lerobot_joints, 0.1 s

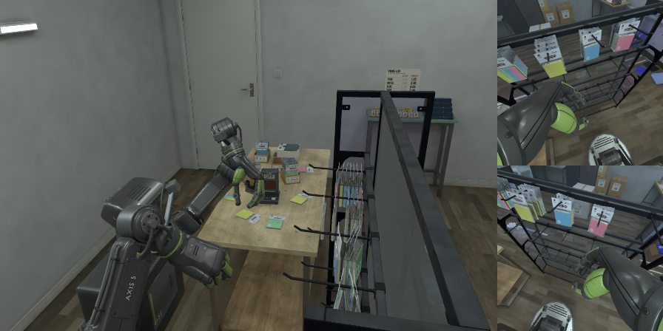R joints 131 49 -59 100 116 -105 81, 315 -153 556, -12 48 -87, 99 0 -13, 18, tips 14 30 125, 23 63 126, 6 64 125, -10 41 66, -21 39 60. L joints 132 49 -62 100 117 -105 80, 315 150 552, -13 -46 -88, -99 0 15, 19, tips 15 -30 124, 24 -63 125, 6 -64 125, -10 -40 66, -21 -39 60. Torso joints 451. Base. Camera 565 -772 1091, -22 89 -40, 97 23 -4
{"right_j1.pos": 130.5, "right_j2.pos": 48.7, "right_j3.pos": -58.9, "right_j4.pos": 100.4, "right_j5.pos": 115.9, "right_j6.pos": -105.3, "right_j7.pos": 80.9, "right_grip.pos": 19, "right_thumb_x.pos": 14.5, "right_thumb_y.pos": 30.2, "right_thumb_z.pos": 124.6, "right_index_x.pos": 23.4, "right_index_y.pos": 63.4, "right_index_z.pos": 125.6, "right_middle_x.pos": 6.2, "right_middle_y.pos": 63.7, "right_middle_z.pos": 125.3, "right_ring_x.pos": -9.8, "right_ring_y.pos": 40.6, "right_ring_z.pos": 66.3, "right_little_x.pos": -21.5, "right_little_y.pos": 38.7, "right_little_z.pos": 59.9, "left_j1.pos": 132.2, "left_j2.pos": 49.4, "left_j3.pos": -61.9, "left_j4.pos": 100.4, "left_j5.pos": 117.2, "left_j6.pos": -104.8, "left_j7.pos": 79.8, "left_grip.pos": 20, "left_thumb_x.pos": 14.9, "left_thumb_y.pos": -29.9, "left_thumb_z.pos": 123.9, "left_index_x.pos": 24.1, "left_index_y.pos": -63.3, "left_index_z.pos": 125.2, "left_middle_x.pos": 6.5, "left_middle_y.pos": -64.0, "left_middle_z.pos": 125.1, "left_ring_x.pos": -9.9, "left_ring_y.pos": -40.0, "left_ring_z.pos": 66.2, "left_little_x.pos": -21.1, "left_little_y.pos": -38.8, "left_little_z.pos": 59.8, "t1.pos": 451.1, "forward.pos": 0.0, "left.pos": 0.0, "turn_left.pos": 0.0}

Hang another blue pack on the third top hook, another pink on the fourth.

{"right_j1.pos": 130.5, "right_j2.pos": 48.8, "right_j3.pos": -58.9, "right_j4.pos": 100.3, "right_j5.pos": 115.8, "right_j6.pos": -105.3, "right_j7.pos": 80.7, "right_grip.pos": 19, "right_thumb_x.pos": 14.5, "right_thumb_y.pos": 30.3, "right_thumb_z.pos": 124.6, "right_index_x.pos": 23.4, "right_index_y.pos": 63.3, "right_index_z.pos": 125.6, "right_middle_x.pos": 6.1, "right_middle_y.pos": 63.8, "right_middle_z.pos": 125.3, "right_ring_x.pos": -9.8, "right_ring_y.pos": 40.6, "right_ring_z.pos": 66.3, "right_little_x.pos": -21.3, "right_little_y.pos": 38.6, "right_little_z.pos": 60.0, "left_j1.pos": 132.2, "left_j2.pos": 49.2, "left_j3.pos": -62.0, "left_j4.pos": 100.3, "left_j5.pos": 117.1, "left_j6.pos": -104.7, "left_j7.pos": 79.9, "left_grip.pos": 20, "left_thumb_x.pos": 15.4, "left_thumb_y.pos": -29.1, "left_thumb_z.pos": 123.8, "left_index_x.pos": 24.1, "left_index_y.pos": -63.7, "left_index_z.pos": 124.7, "left_middle_x.pos": 6.6, "left_middle_y.pos": -64.4, "left_middle_z.pos": 125.2, "left_ring_x.pos": -9.9, "left_ring_y.pos": -39.9, "left_ring_z.pos": 66.2, "left_little_x.pos": -20.9, "left_little_y.pos": -38.8, "left_little_z.pos": 59.8, "t1.pos": 451.1, "forward.pos": -22.5, "left.pos": 29.4, "turn_left.pos": 0.0}
